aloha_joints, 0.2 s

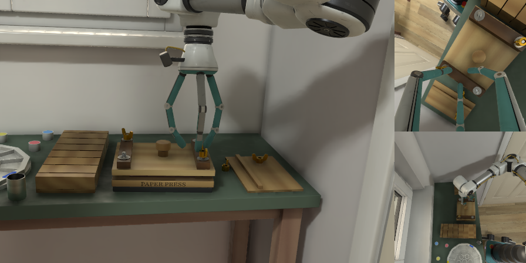R joints 38 64 -52 118 72 -98 35, 417 -362 80, -18 -3 -98, 96 19 -18, 45, tips 0 -31 200, 24 14 200, -24 14 199. Torso joints 403. Base. Camera -451 -381 380, 95 2 -30, 4 -100 5
[0.655, 1.125, -0.904, 2.059, 1.264, -1.708, 0.618, 0.26, 0.000, -0.031, 0.200, 0.024, 0.014, 0.200, -0.024, 0.014, 0.199, 0.403, 0.000, 0.000, 0.000]

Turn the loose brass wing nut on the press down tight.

[0.638, 1.171, -0.891, 2.043, 1.273, -1.674, 0.567, 0.24, 0.000, -0.025, 0.199, 0.024, 0.014, 0.200, -0.024, 0.014, 0.199, 0.403, 0.000, 0.000, 0.000]
